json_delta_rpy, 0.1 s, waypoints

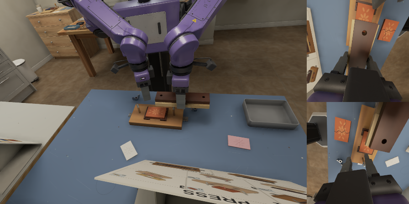R 482 -22 106, 1 0 -100, 98 19 1, 40. L 547 115 117, 0 0 -100, -98 22 0, 57. Base. Camera 953 61 508, -72 -9 -69, 1 99 -14

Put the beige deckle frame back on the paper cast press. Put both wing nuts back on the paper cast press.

{"right": {"position": {"x": -48.3, "y": -36.1, "z": -1.8}, "rotation": {"roll": -0.2, "pitch": 0.6, "yaw": 7.3}, "grip": 0.33}, "left": {"position": {"x": -14.4, "y": -57.0, "z": 0.8}, "rotation": {"roll": -0.2, "pitch": -0.1, "yaw": 0.0}, "grip": 0.50}, "base": {"forward": -0.2, "left": 0.0, "turn_left": 0.0}}
